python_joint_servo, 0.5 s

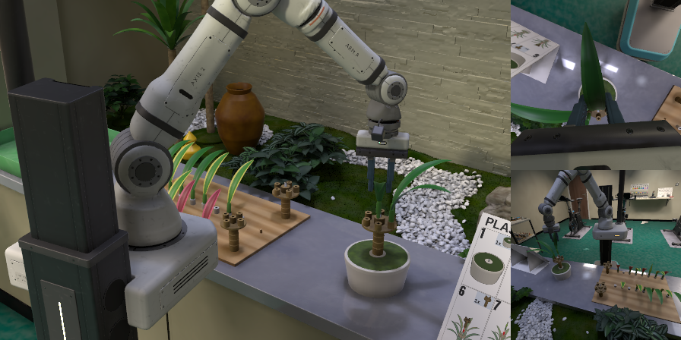R joints 45 31 103 -7 49 124, 415 -380 302, -10 -3 -99, -27 96 0, 28. Torso joints 484. Base. Camera -988 -831 999, 80 44 -41, 47 -88 -2
arm.servo_j([0.781, 0.543, 1.798, -0.117, 0.857, 2.168])
arm.gripper.move(0.028)
torso.move(0.484)
base.move(0.000, 0.000, 0.000)

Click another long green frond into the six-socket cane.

arm.servo_j([0.804, 0.556, 1.776, -0.123, 0.866, 2.189])
arm.gripper.move(0.000)
